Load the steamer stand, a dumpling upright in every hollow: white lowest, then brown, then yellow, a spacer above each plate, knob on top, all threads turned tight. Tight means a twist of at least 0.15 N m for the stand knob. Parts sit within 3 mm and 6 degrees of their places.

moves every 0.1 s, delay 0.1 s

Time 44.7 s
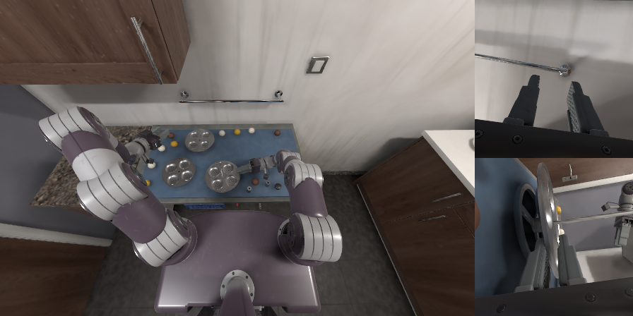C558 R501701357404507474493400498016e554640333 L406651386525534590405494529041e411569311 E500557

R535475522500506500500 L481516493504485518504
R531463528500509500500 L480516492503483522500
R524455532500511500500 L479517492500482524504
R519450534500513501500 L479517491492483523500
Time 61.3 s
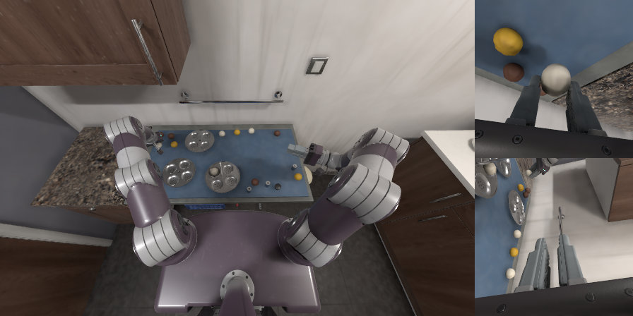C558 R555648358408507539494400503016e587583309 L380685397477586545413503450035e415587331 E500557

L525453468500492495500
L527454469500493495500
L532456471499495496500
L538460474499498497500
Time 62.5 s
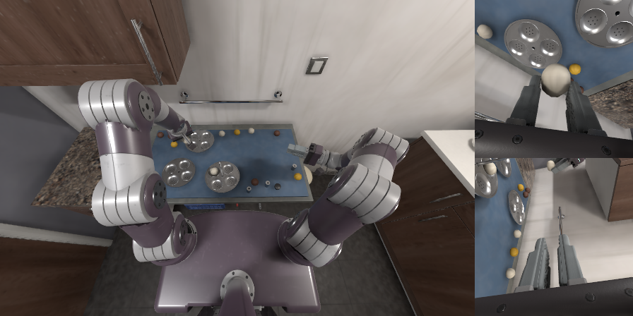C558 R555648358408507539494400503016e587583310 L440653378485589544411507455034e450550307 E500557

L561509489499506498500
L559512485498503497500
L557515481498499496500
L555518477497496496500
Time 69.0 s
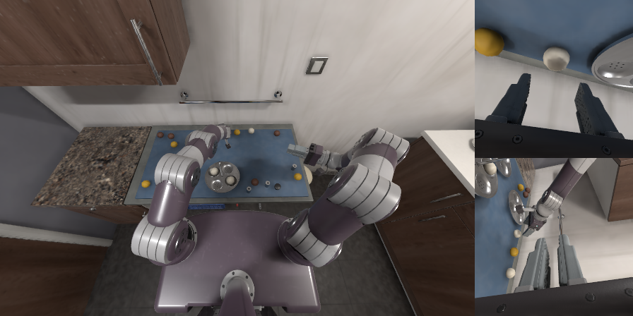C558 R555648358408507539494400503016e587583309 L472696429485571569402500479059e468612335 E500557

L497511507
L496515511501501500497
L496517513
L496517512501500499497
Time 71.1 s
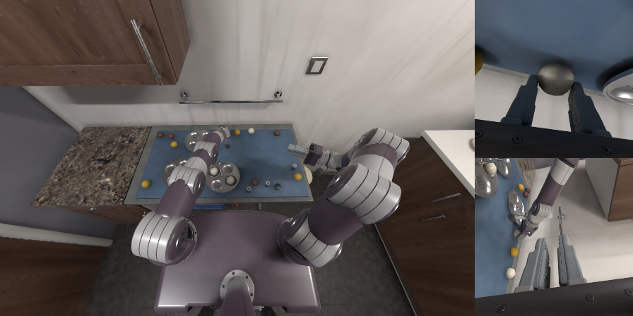C558 R555648358408507539494400503016e587583309 L470708438485571569402500479040e467631340 E500557

hold
hold
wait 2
L499498497
L499498497500500500497
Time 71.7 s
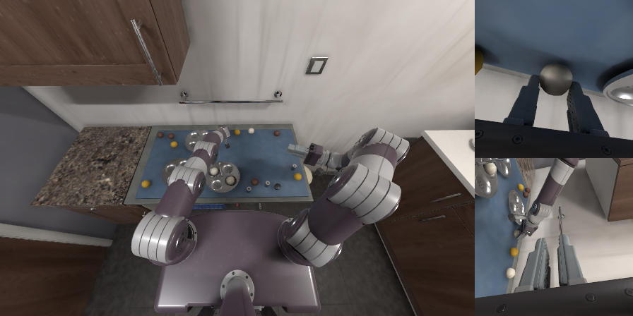C558 R555648358408507539494400503016e587583309 L470708438485571569402500479037e467631340 E500557

L499498497500500500496
L499499498500500500509
L499499498500500500497
hold
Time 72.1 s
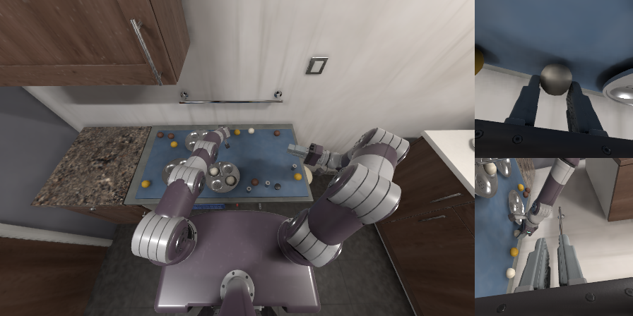C558 R555648358408507539494400503016e587583309 L470708438485571569402500479037e467631340 E500557

hold
L498498498500500500496
L499498498500500500509
L499499498500500500497
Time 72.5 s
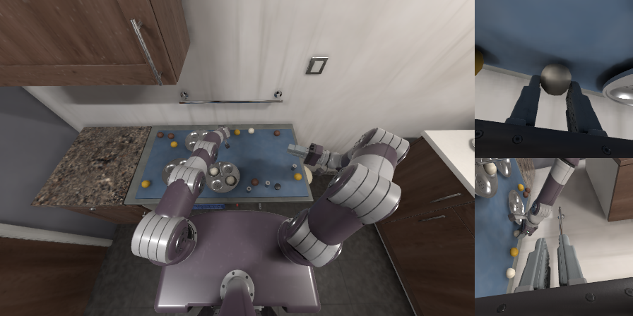C558 R555648358408507539494400503016e587583309 L470708438485571569402500479034e467631340 E500557

L499497498500501500496
L498486496499501500509
L498476492497502501509
L496471479489507502500
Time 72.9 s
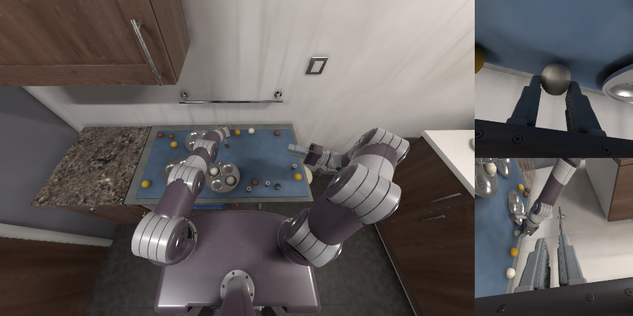C558 R555648358408507539494400503016e587583309 L470705437486571569402499480034e467623340 E500557

L493471465483512502500
L491477458483515500500
L492486456485515498500
L492490457487515498500
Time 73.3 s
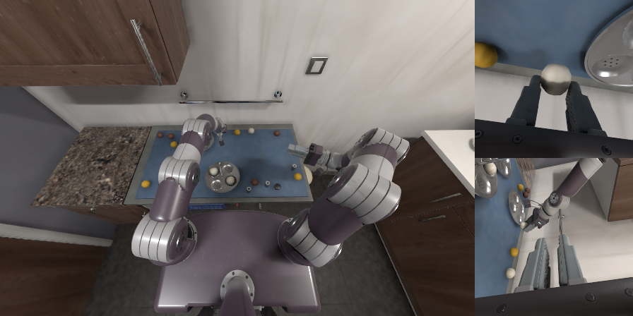C558 R555648358408507539494400503016e587583309 L467695424496585553400496500034e462596342 E500557

L490489452493518503500
L488488445499521508500
L485487443506521511500
L485487445511521513500
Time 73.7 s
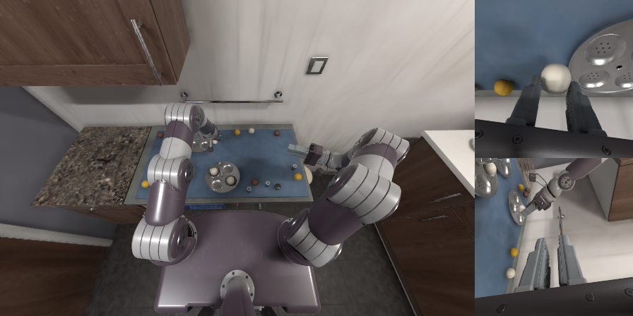C558 R555648357408507539494400503016e587583309 L463690402505588548405490528034e458579336 E500557

L484487445513521515500
L484487444515521516500
L486488444515519510500
L491489443512516500500
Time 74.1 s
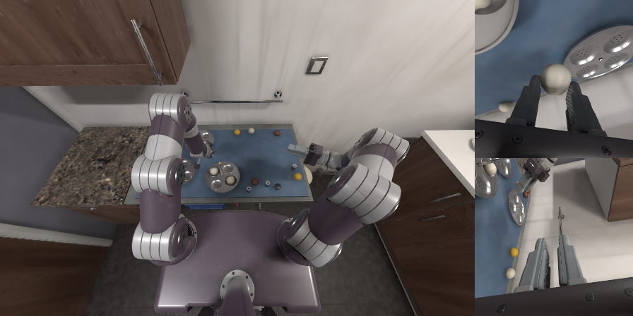C558 R555648358408507539494400503016e587583310 L457685379504577564422462551034e453572331 E500557

L500494441503514488500
L509501441493512478500
L516505444488510476500
L520508449488510480500
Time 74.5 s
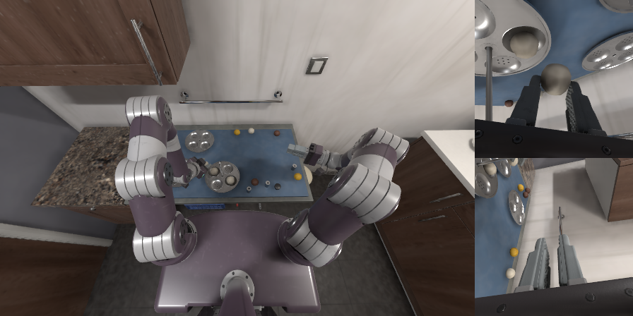C558 R555648358408507539494400503016e587583310 L459684354532573561427478565034e436574329 E500557

L519509458492509486500
L516508468495506491500
L510505481497504495500
L504501492
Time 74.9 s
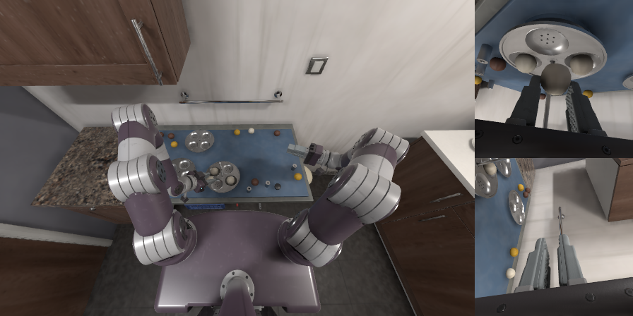C558 R555648358408507539494400503016e587583310 L467687337551571548432499574034e430581330 E500557

L500500497
hold
hold
hold
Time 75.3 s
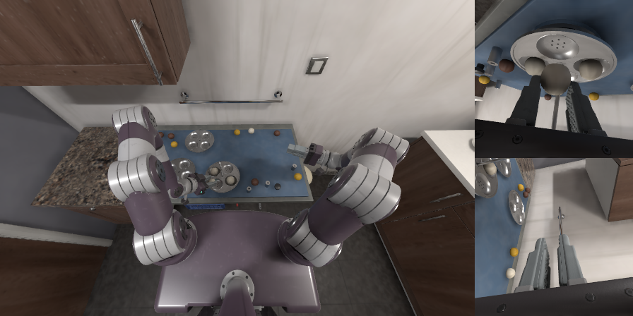C558 R555648358408507539494400503016e587583310 L467688337552571547433500574034e429581330 E500557

hold
L500500500
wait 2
L503504502
L506510504
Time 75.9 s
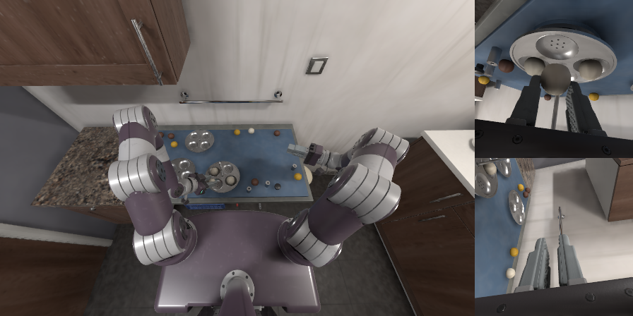C558 R555648358408507539494400503016e587583310 L468689337552571547433500574034e431582331 E500557

L508514506
L509517506
L507518504
L504517502
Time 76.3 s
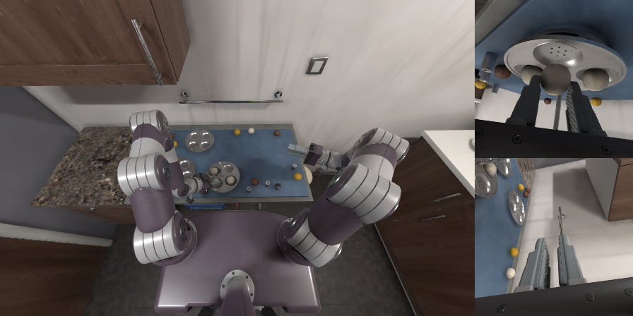C558 R555648358408507539494400503016e587583310 L471696340552571547433500574034e436590335 E500557

L502513501
L500508500
L499504499
L499501499500500500516
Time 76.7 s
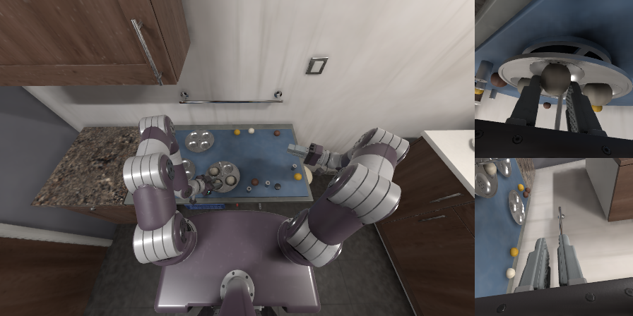C558 R555648358408507539494400503016e587583310 L472701341552571547433500574034e437595336 E500557

hold
hold
hold
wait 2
L497488497500499500500
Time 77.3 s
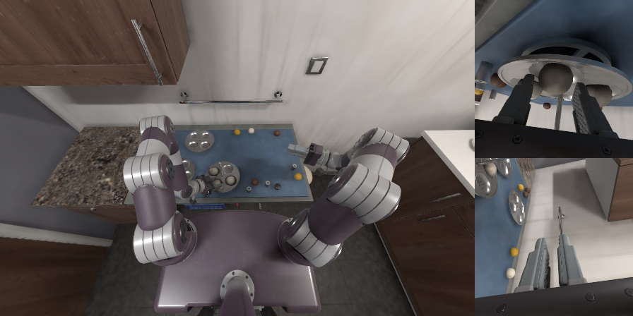C558 R555648358408507539494400503016e587583310 L472701341552571547433500574050e437595336 E500557

L493475494500496500500
L481468491501491503500
L468465488502485507500
Re500500501 L456468491502481512500e492460471
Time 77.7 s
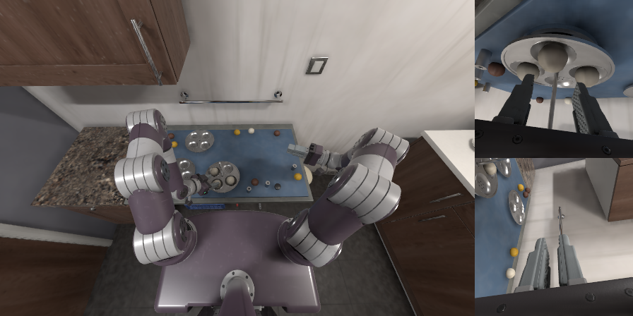C558 R555648358408507539494400503016e587583309 L464688337542573554424495565050e432582330 E500557

L448473496501480517500
L446477497495480520500
L447479497489480519500
L447479497485475512500
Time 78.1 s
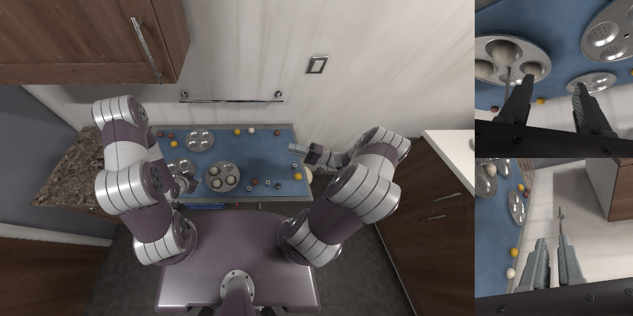C558 R555647358408507539494400503016e587582310 L441676336504583556412477541050e434561317 E500557

L447478496484469505500
L449478495486464496500
L451477495489460489500
L452477496490460486500
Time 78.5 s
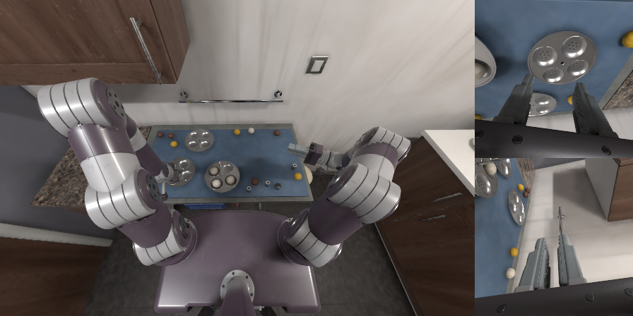C558 R555647358408507539494400503016e587582310 L419667334485593533401486496050e434545302 E500557

L452477497489461486500
L452477497489464488500
L452478496491468490500
L461482496493475493500
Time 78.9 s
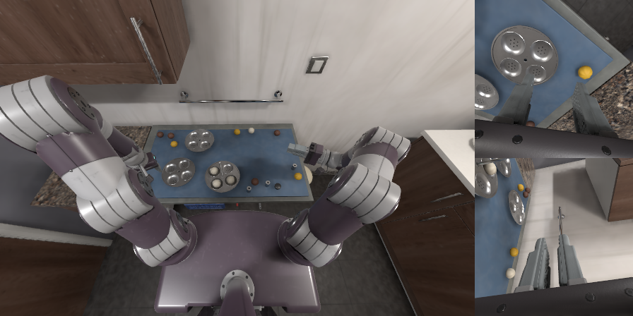C558 R555647358408507539494400503016e587582310 L399657333491599512416499446050e428542295 E500557

L471486497495483496500
L484492498497492498500
hold
L499499499
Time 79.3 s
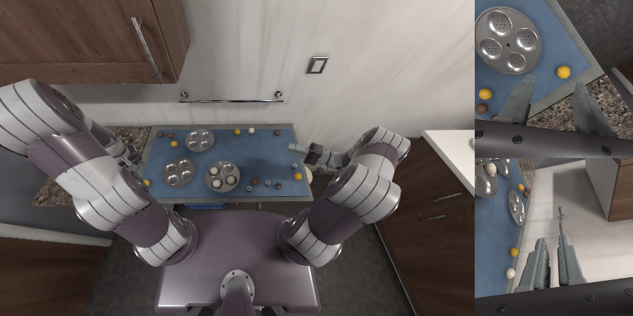C558 R556647358408507539494400503016e588582310 L391653333495600506425500434050e425543295 E500557

hold
hold
R500503499e500504500 L500503499e501504500
R500510499e500511500 L500511499e501511500
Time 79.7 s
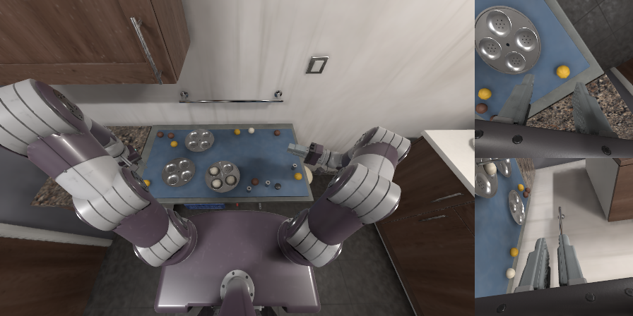C558 R556647358408507539494400503016e587583310 L391653333494600506425500434050e424543295 E500557

R500518499e500519500 L500518499e500518500
R500524499e501524501 L500523499e499522501
R499526499e501525501 L500526499e498523502
R499522499e500523501 L500523499e499522501
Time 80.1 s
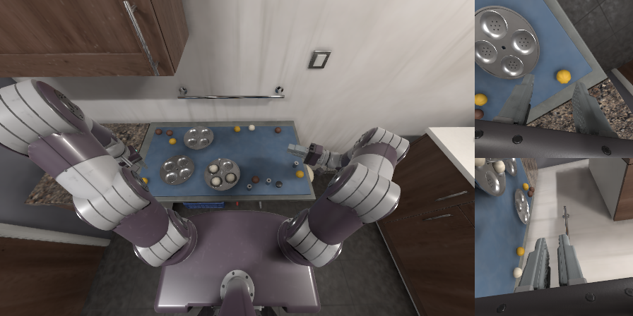C558 R555648358408507539494400503016e588584310 L391655333494600506425500434050e424544296 E500557

R500520498e500521500 L500520498e500521500
R500519498e500520500 L500519498501499500500e501520499
R500517499e499519499 L500517499e501519499
R500512499e498515498 L500512499500500500500e503517497
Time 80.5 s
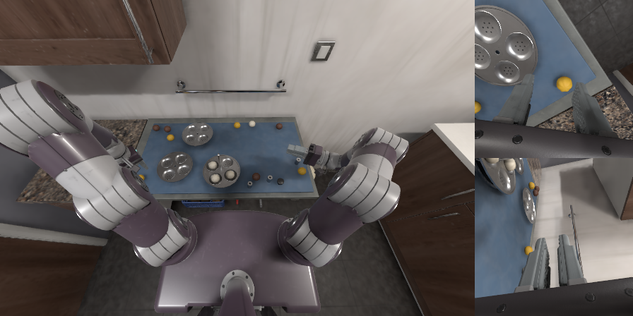C558 R555648358408507539494400503016e588584310 L391655333494600507425500433050e424544296 E500557

R500505499 L500505499e503510498
hold
hold
hold
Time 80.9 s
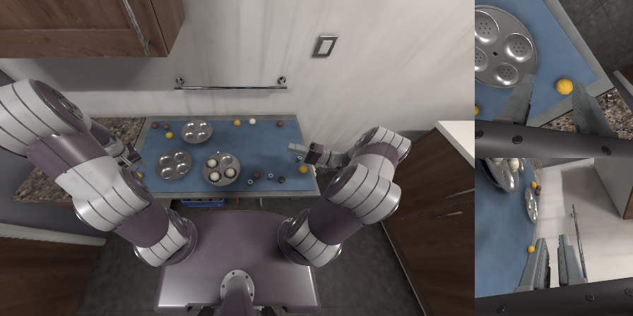C558 R555646358408507539494400503016e587582310 L391653333494600506425500434050e425543295 E500557

R500500499
R499500501501500500504
R495503509504501497500 L500500499
R491506518509502494507
R487507527517506491500
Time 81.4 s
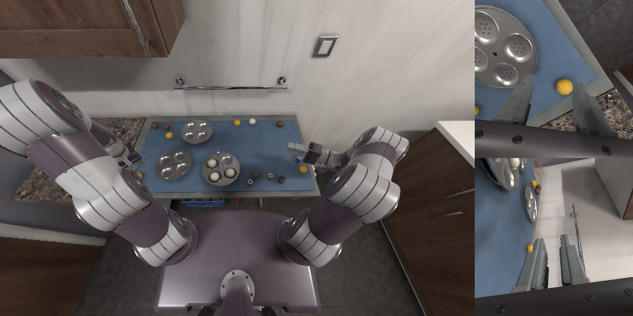C558 R554648361409508540491400498026e585583312 L391653333494600506425500434050e425543295 E500557

R486508533523511488506
R487508533527515486500
R489506530529518485506
R491505527529519484500
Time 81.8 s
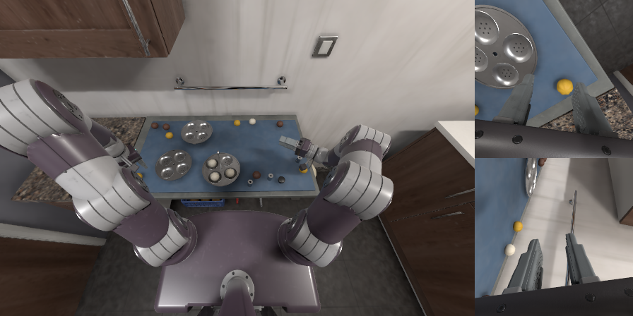C558 R548651375419506558470410467038e578587315 L391653333494600506425500434050e425543295 E500557

R493504526528520484506
R493504525527520484500
R493504523525521483507
R494504523519523480500
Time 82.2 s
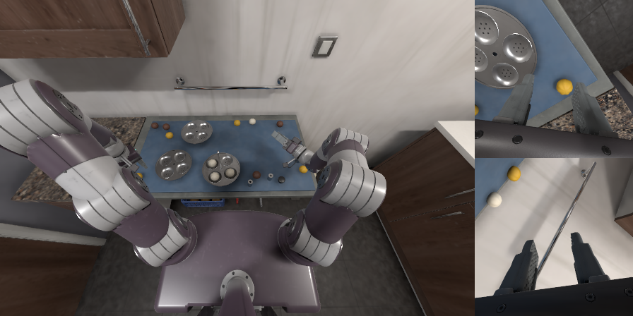C558 R544653387439495579439440448051e569593319 L391653333494600506425500434050e425543295 E500557

R495505524513525478507
R494507525507525477500
R493509526501524477500
R491511528493521478500
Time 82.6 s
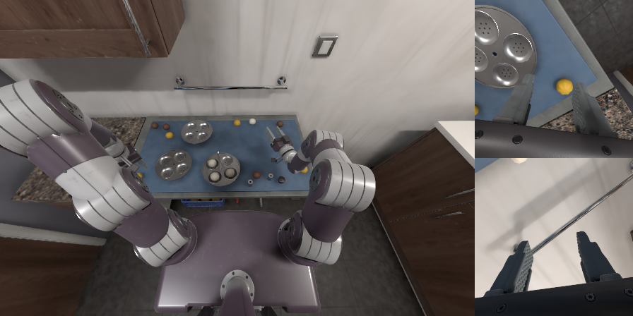C558 R542656399468496595409474468058e555594321 L391653333494600506425500434050e425543295 E500557

R490513530486518480500
R487514532480512484500
R484516533475506489500
R482517535473501493500
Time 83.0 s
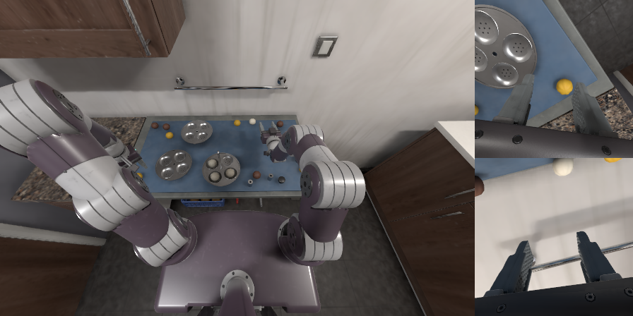C558 R536663413491523597400497491058e543588324 L391653333494600506425500434050e425543295 E500557

R480517535472498496500
R480515535474497497500
R481513533477497497500
R485510526482497498500
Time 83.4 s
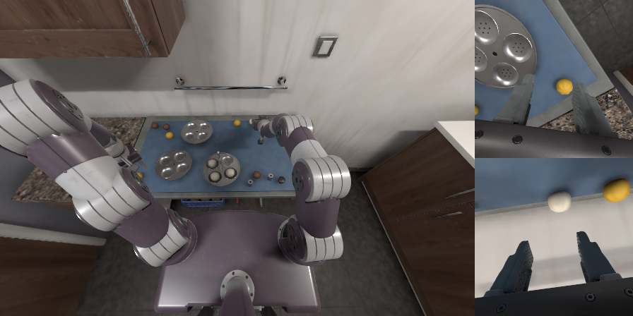C558 R527671429491559581401500489058e538591333 L391653332494600506425500434050e425543295 E500557

R489507518488498499500e495525512 Le500500501
R495503509494499499500
hold
hold
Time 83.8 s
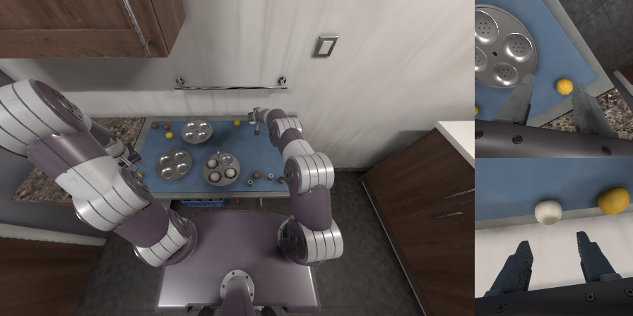C558 R523674436491571570401500486058e537597335 L391653332494600506425500434050e425543294 E500557

hold
R501505502500500501497
R502512505
R502518507500501500497
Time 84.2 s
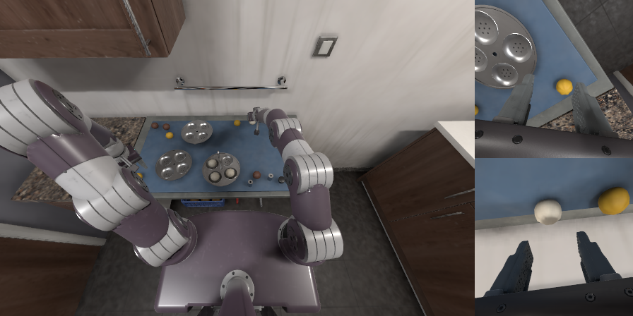C558 R523676437490571570401500486055e537601337 L391653332494600506425500434050e425543295 E500557

R501519509
R500518510501500500497
R501515509
R501511507501500501497
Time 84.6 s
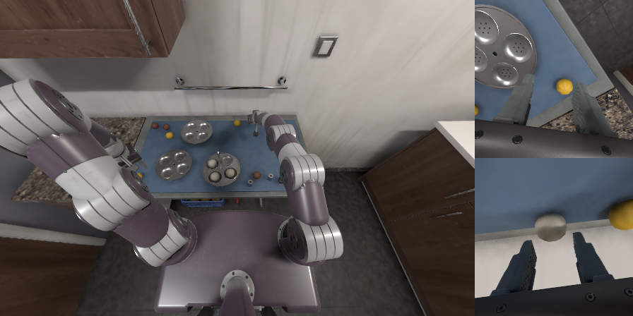C558 R523684441491571570401500487049e537612340 L391653332494600506425500434050e425543294 E500557

R500507504
R500503502
R500500501500500500500
hold
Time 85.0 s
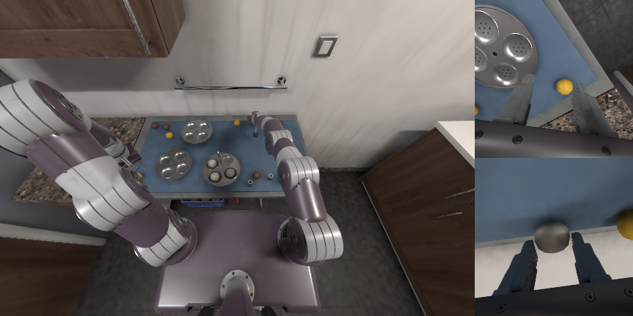C558 R523687443490571570401499487046e537617340 L391653332494600506425500434050e425543295 E500557

hold
hold
R501499498500500500497
hold
R501499499500500500497
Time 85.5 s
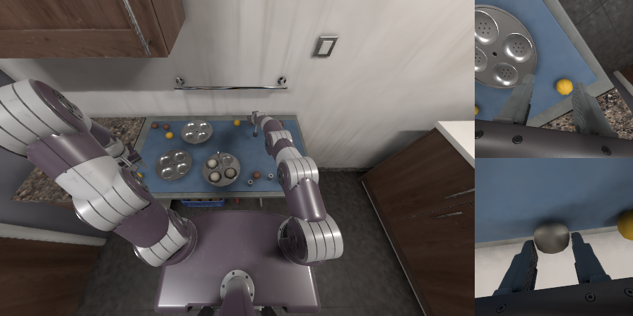C558 R523687443491571570401500487043e537617340 L391653332494600506425500434050e425543295 E500557

hold
hold
hold
hold
R501498498500500500497
